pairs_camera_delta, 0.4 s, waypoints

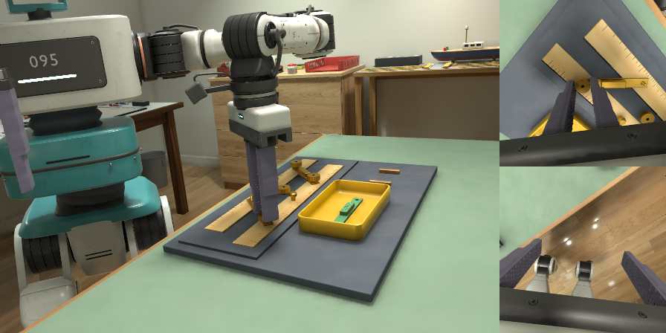R -331 29 477, 10 95 30, -95 18 -25, 128. L 25 67 654, 10 95 30, -37 -25 90, 24. Base. Camera 307, -10 -95 -30

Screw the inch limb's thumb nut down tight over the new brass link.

R: position x=+0 y=-1 z=+0 | L: position x=-1 y=+0 z=+0 rotation rx=+5.2 ry=+51.8 rz=+16.5 grip=-23 | base forward=+0 left=+0 turn_left=+0.0
